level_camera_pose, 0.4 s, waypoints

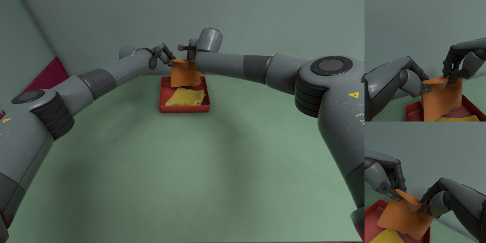R 37 389 708, -18 94 30, -1 -30 95, 0, tips 15 41 122, 24 55 125, 6 57 125, -13 50 121. L -40 399 712, 65 72 23, 1 30 -95, 0, tips 17 -34 124, 24 -51 125, 6 -51 126, -13 -48 121. Base. Head 0 49. Camera 536, 0 75 66, 100 0 0
R509597427482594530499470595000t500500500i500500500m500500500r500500500 L490600428565572523501530405000t500500500i500500500m500500500r500500500 B500500500 E500500

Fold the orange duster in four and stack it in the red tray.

R509600423482594531499469595000t504515494i499490496m500495498 L490603424565572523501530405000t501481494i499511496m500507496
